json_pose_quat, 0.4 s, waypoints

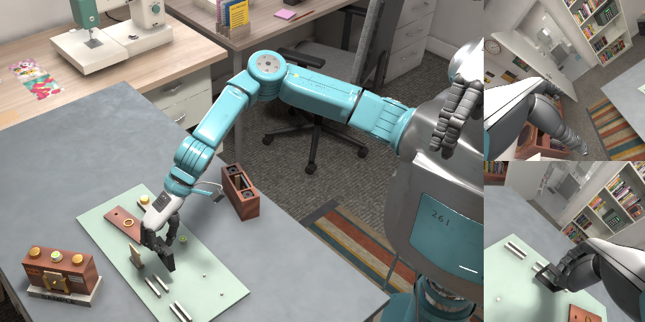R 589 -484 119, 2 0 -100, 98 -19 2, 9, tips 15 35 125, 23 59 125, 7 58 126. L 437 7 614, 11 0 -99, -99 0 -11, 96, tips 15 12 123, 21 -106 124, 4 -106 125. Base. Camera 1042 165 1048, -56 -50 -66, -67 75 -1
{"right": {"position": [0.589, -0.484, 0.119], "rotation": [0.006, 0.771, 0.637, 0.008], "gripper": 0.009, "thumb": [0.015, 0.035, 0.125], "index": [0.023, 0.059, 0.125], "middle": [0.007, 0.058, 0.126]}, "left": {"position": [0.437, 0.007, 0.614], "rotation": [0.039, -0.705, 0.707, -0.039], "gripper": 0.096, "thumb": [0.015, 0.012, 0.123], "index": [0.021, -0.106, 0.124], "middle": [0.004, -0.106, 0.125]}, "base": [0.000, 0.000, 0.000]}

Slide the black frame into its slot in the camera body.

{"right": {"position": [0.425, -0.508, 0.148], "rotation": [0.014, 0.815, 0.580, 0.011], "gripper": 0.000, "thumb": [0.017, 0.054, 0.117], "index": [0.022, 0.050, 0.122], "middle": [0.006, 0.048, 0.121]}}
